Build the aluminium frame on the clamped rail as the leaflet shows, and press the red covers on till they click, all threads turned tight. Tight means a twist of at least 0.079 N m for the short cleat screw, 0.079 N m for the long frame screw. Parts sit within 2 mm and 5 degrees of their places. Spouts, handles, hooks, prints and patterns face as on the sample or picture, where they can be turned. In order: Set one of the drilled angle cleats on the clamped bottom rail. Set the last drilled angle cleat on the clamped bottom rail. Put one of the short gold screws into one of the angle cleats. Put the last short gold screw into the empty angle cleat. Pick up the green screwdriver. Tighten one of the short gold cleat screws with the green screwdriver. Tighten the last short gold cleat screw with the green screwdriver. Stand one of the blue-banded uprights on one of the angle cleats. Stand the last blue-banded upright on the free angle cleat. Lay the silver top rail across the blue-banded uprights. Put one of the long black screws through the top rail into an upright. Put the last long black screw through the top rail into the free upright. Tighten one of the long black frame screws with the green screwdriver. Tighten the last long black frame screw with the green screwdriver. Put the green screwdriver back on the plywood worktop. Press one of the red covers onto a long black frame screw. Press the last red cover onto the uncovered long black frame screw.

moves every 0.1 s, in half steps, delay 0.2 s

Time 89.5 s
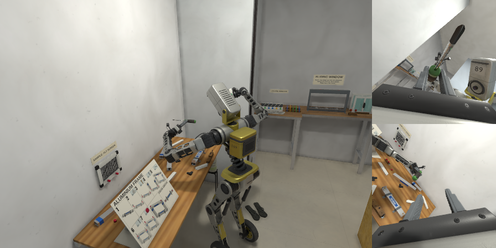C523 R554645708404528497475420554055e653684715 L494675692571444543509447416026e463709597

R403538485506488495500 L528466526507492465500
R413534488505490496500 L526468525507492465500
R428528492504494495500 L524470524507494468500
R450518496502496497500 L519476517504496475500
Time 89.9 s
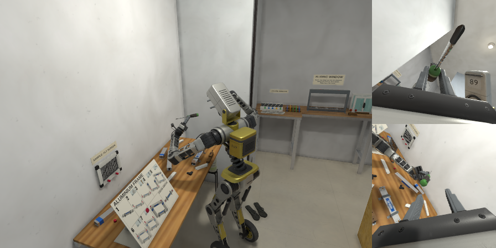C523 R533653705406532489466419548055e634687723 L500667698551425542499450413026e470718603

R468512498501498498500 L510484510502498484500
L505494504
R497500500500500500500 L502498501
hold
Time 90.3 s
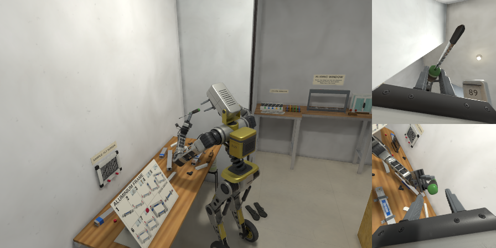C523 R526656704407534488464419546055e627688724 L503664701540418541494453412026e476723607

R500500500
hold
R494504498
R484508498
R472512496
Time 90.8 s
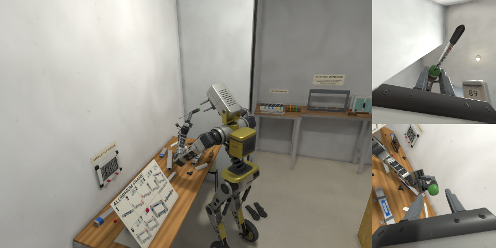C523 R525656704407534488464419546055e626688724 L503664701541418541494453412026e476722608

R464514495500500503500
R459516494
R459516494
R458514495
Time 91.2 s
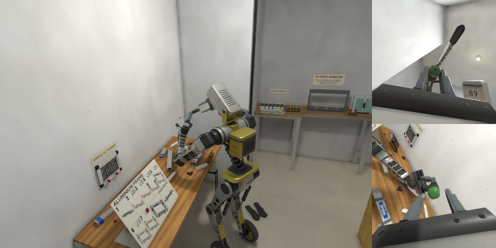C523 R519659703407533488465418546055e621689725 L503664701541418541495453412026e476722608

R459514494
R468512496
R480508497
R491504498
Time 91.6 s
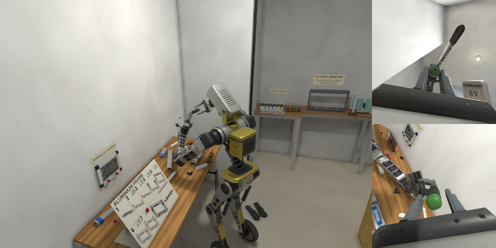C523 R510662701407533487465418546055e614691725 L503664701541418541495453412026e476722608

R497500500
hold
R500500500
R500500500500500500460
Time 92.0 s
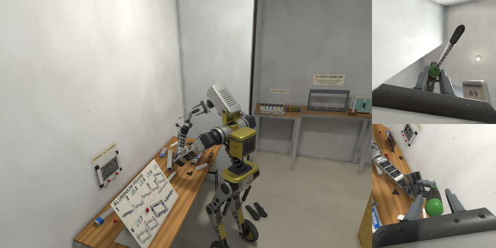C523 R508663701406533488465418546055e613691725 L503664701541418541494453412026e476722608

R500500500500500500460
R500500500500500500460
R500500500500500500472
hold
hold
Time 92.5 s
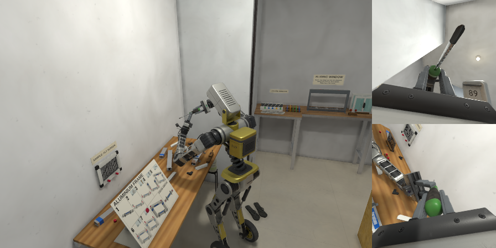C523 R508663701406533488465418546028e612691725 L503664701541418541495453412026e476722608

hold
hold
L500500500500498500522
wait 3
L498504499
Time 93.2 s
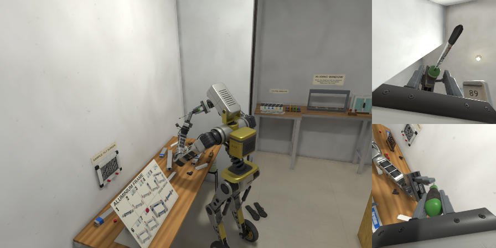C523 R508663701407533488465418546028e612691725 L503664701540418542495453412048e476723607

L495512494
L488528486
L479542478
L479542478
L484532485
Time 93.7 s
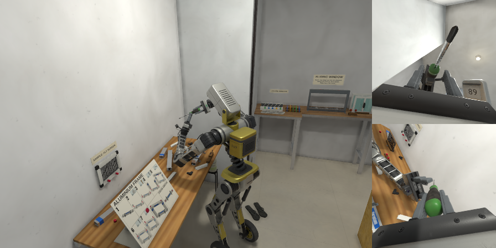C523 R508663701407533488465418546028e612691725 L501668699540418542495453412048e476724604

L492518491
hold
L498502499
L500500500
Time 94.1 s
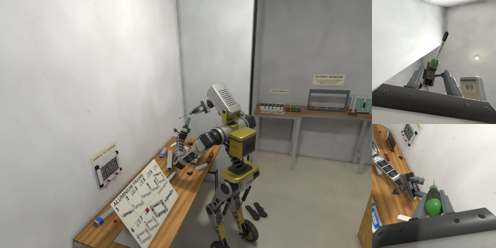C523 R508663701407533488465418546028e612691725 L498674696540418542495453412048e476725601

hold
L502494501
L502484501
L507476508501502506500
L515476519499504517500
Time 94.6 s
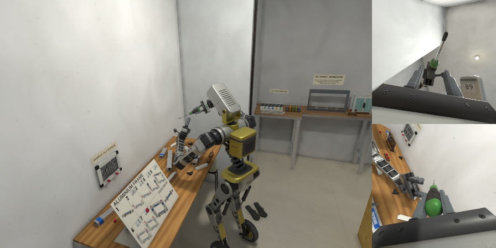C523 R508663701407533488465418546028e612691725 L498672696540418541495453412048e476725601

L524486531499504527500
L529502538500506533500
L530514536500506536500e479452540
L528520532497504536500
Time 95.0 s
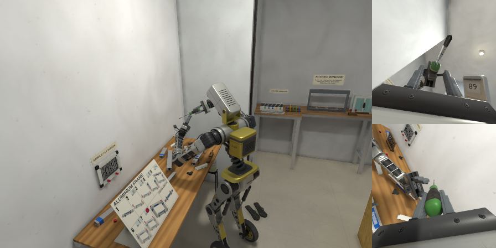C523 R508663701407533488465418546028e613691725 L502669701553425540500453412048e472718608

L528524529493502538500
L517520521493500538500
L507520511493500538500
L502520504493498538500
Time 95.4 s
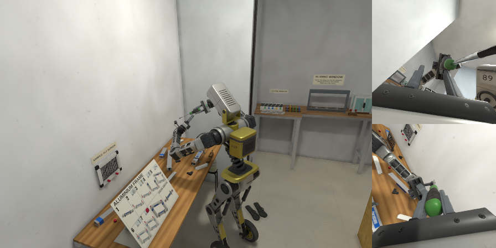C523 R508663701407533488465418545028e612691725 L507673707572443539510452413048e468708614

L497520500495498536500
L495520496495498536500
L492518494493496538500
L490516490492494537500
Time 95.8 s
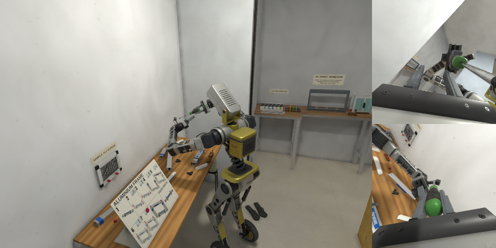C523 R508663701407533488465418546028e612691725 L507678708584466542524453415048e463700612

L487518487493494535500
L483518487493494535500
L481518485493492535500
L479516481496490535500
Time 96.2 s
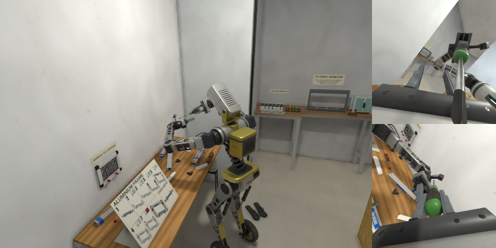C523 R508663701407533488465418546028e612691725 L505682706588493547540458419048e458691607

L477516480496488535500
L476516479494486534500
L473514476496484532500
L471514475497484533500e488454453
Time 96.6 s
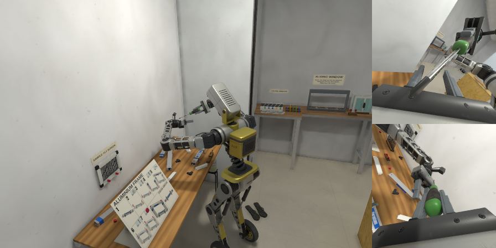C523 R508663701407533488465418546028e612691725 L499686701581520555558469425048e455682599

L470514474497484533500e491458455
L468512473498482532500e494466449
R500494500 L465512470498482532500
R501482498 L463512469498480532500
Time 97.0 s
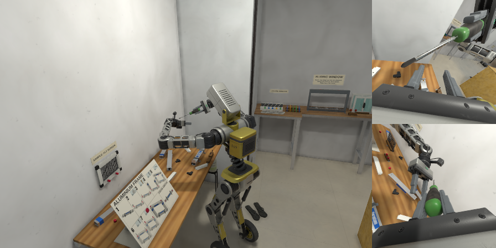C523 R508663701407533488465418546028e612691725 L494689696568537563572481433048e453674588

R500476500502500497500 L463512469498480532500
R497476500506496495500 L463512469500480530500
R496492499513490490500 L462510468500480530500
R496516499521486486500 L460510467500478530500
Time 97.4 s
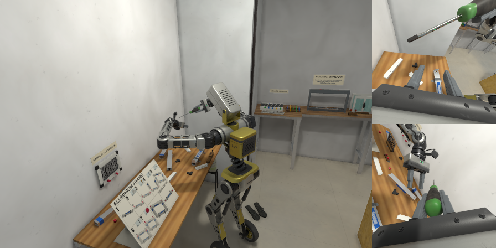C523 R508659701407535488463418544028e610687725 L486691690547552571583500445048e453668577

R496532499526484482500 L460510467500478530500
R494540501527484481500 L460508467500478530500
R496540502526484480500 L461508465500478530500
R498542503526482480500 L461508465501480528500
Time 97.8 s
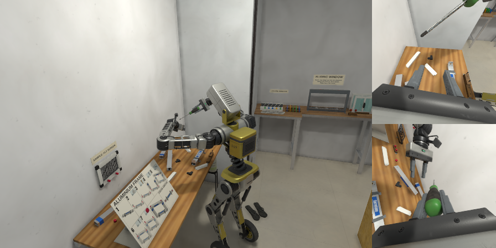C523 R507663701413548485450417526028e607683726 L477693682523560577589519459048e455666567

R499542504525482481500 L466506471499484524500
R502542504525480481500 L476504482499488517500
R504540505525480481500 L487502490500492510500
R505540506523480480500 L494502495
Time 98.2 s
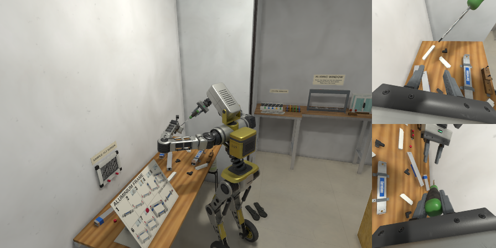C523 R507674702425565484434424500028e604681726 L469695675498562579588538472048e457666561

R508540506523478480500
R509540507522476479500
R511540509520478480500
R514538511520478480500
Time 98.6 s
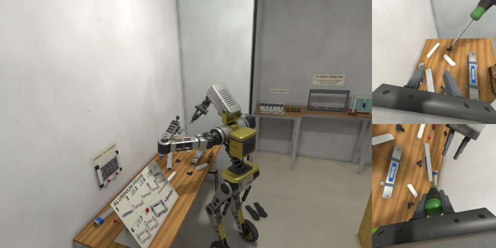C523 R508683704439578485426438476028e601679725 L468695675496562579588539474048e457667561

R517538511520476480500
R517538511519474479500
R519538512516474479500
R520538513516476479500
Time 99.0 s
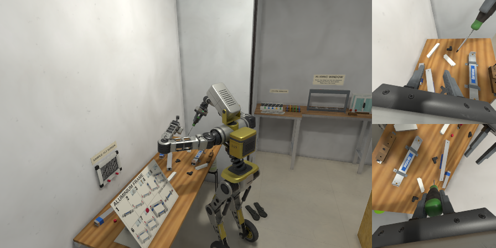C523 R512691706455588488424455453028e599677725 L468695675496562579588539474048e457667561

R523540516514474478500
R525538517514474478500
R525538517513474477500
R527538518513474477500
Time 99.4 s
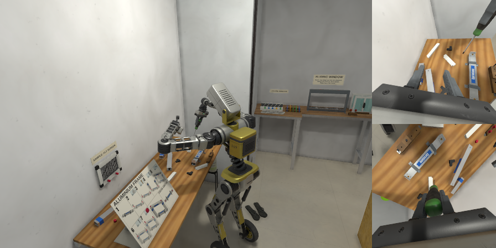C523 R516699709470595491428471437028e597677725 L468695675496562579588539474048e457667561

R528540519512472479500e500496500
R530540520510472477500e502484501
R528542519509474479500e502486501
R525544517509478482500e500496500 Le501492498
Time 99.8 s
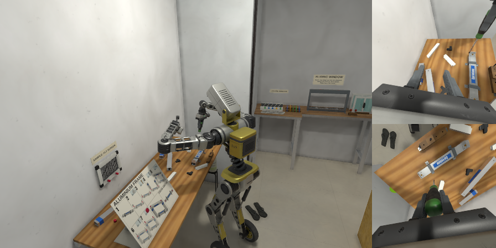C523 R523709713490599496441491419028e597675724 L468695675496562579588539473048e457667561

R517540513507484488500e500500500 L500498500
R508534506e502496501
R502522501501500498500
R500508500
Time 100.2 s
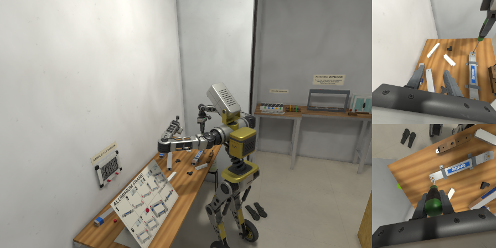C523 R526717716500600500451500413028e597675725 L468695675496562579588539473048e457665561

R498500499500500500500
hold
hold
R501504498
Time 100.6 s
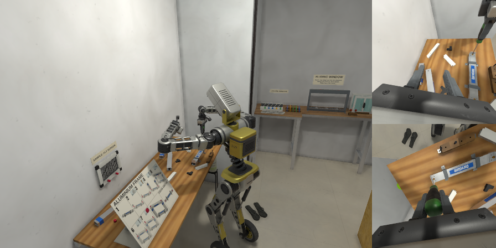C523 R526719716500600500451500413028e597675725 L468695675496562579588539474048e457666561

R503510500
R503512500
R500510500500508500500
R500506500500546500500
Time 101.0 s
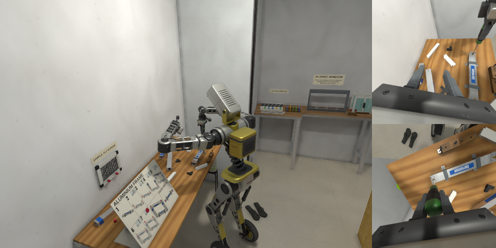C523 R527721716500600500450500413028e597676725 L468695675496562579588539473048e457666561

R500504500500586500500
R500504500500604500500
R500504500500610500500
R500504500500612500500
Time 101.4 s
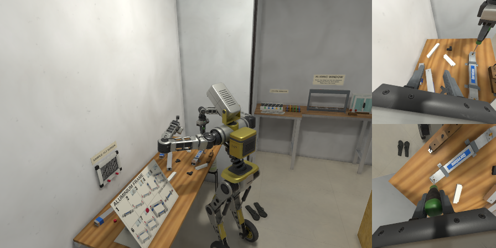C523 R527721716500600500409500458028e597676725 L468695675496562579588539473048e457666561

R500504500500610500500
R500504500500610500500
R500504500500610500500
R500504500500610500500
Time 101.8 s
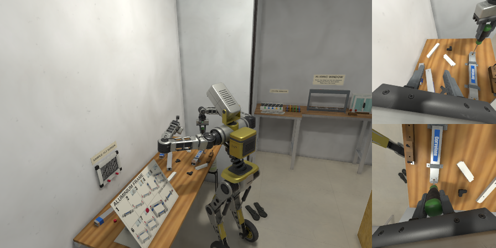C523 R526721716500600500408500538028e597677725 L468695675496562579588539473048e457666561

R500504500500612500500
R500504500500612500500
R500504500500610500500
R502504501500610500500
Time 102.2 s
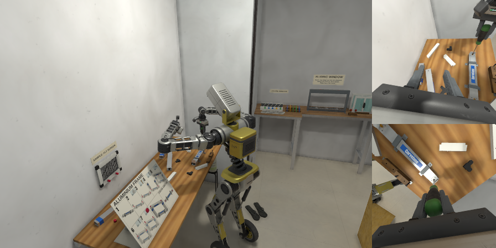C523 R526721716500600500465500594028e597678724 L468695675496562579588539474048e457666561

R502504501500610500500
R500504500500610500500
R500504500500612500500
R500504500500612500500
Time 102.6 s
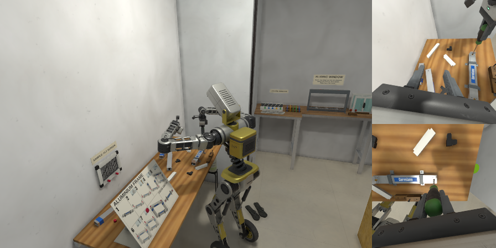C523 R527721716500600500535500594028e597678724 L468695675496562579588539474048e457666561

R500504500500610500500
R501504498500610500500
R501504498500610500500
R500504500500610500500
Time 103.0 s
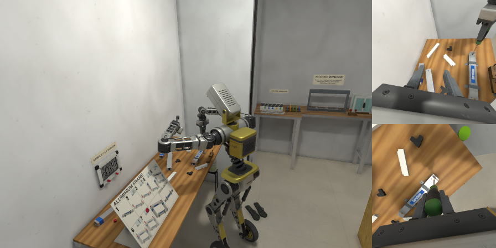C523 R527721716500600500596500528028e597679724 L468695675496562579588539474048e457666561

R500504500500610500500
R500504500500612500500e500500500
R500504500500612500500
R500504500499610502500
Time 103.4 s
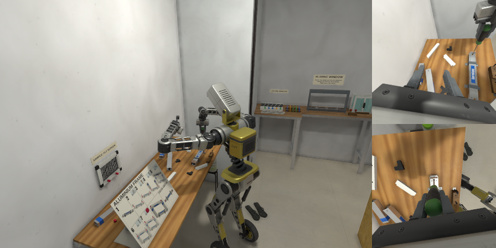C523 R527721716500600500591500458028e597680724 L468695675496562579588539474048e457666561

R500504500500602500500
R498504499500564500500
R498504499500524500500
R500504500
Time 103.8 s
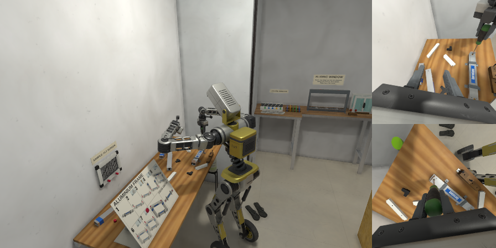C523 R527721716500600500544500410028e597681724 L468695675496562579588539473048e457666561

hold
hold
R500496500500496500500
R500490500500486500500
R500490500500450500500
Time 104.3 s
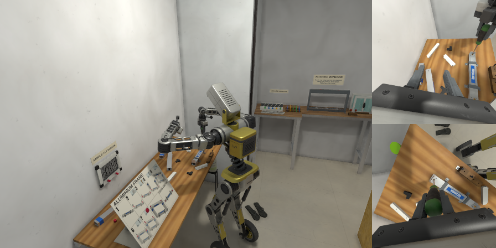C523 R527721716500600500543500410028e597681724 L468695675496562579588539473048e457666561

R500494500500414500500
R500498500500396500500
R500500500500394500500
R500500500500394500500
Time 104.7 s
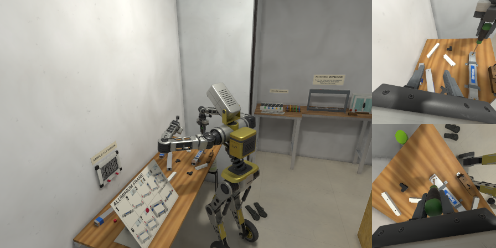C523 R527720716500600500578500437028e597679724 L468695675496562579588539474048e457666561

R500498500500394500500
R500500500500392500500
R500500500500392500500
R500500500500394500500
